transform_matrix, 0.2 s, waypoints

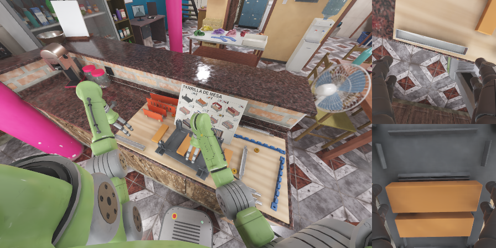R 466 11 991, 0 0 -100, -94 34 0, 126, tips 18 -87 138, 18 86 138, -18 86 139, -18 -86 138. L 441 457 1114, 0 0 -100, 0 -100 0, 126, tips 18 74 147, 18 -74 147, -18 -74 147, -18 74 147. Base. Camera 108 15 1667, 62 11 -78, 17 -99 0
right matrix: -0.340 -0.941 0.000 0.466 -0.940 0.340 -0.003 0.011 0.003 -0.001 -1.000 0.991; gripper: 0.126; thumb: 0.018 -0.087 0.138; index: 0.018 0.086 0.138; middle: -0.018 0.086 0.139; ring: -0.018 -0.086 0.138
left matrix: 1.000 -0.001 0.004 0.441 -0.001 -1.000 0.000 0.457 0.004 0.000 -1.000 1.114; gripper: 0.126; thumb: 0.018 0.074 0.147; index: 0.018 -0.074 0.147; middle: -0.018 -0.074 0.147; ring: -0.018 0.074 0.147
base: 0.000 0.000 0.000

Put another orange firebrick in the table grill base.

right matrix: -0.339 -0.941 -0.001 0.468 -0.941 0.339 -0.003 0.009 0.003 0.000 -1.000 1.011; index: 0.018 0.086 0.139; ring: -0.018 -0.086 0.139
left matrix: 1.000 -0.001 0.003 0.441 -0.001 -1.000 0.000 0.457 0.003 0.000 -1.000 1.114
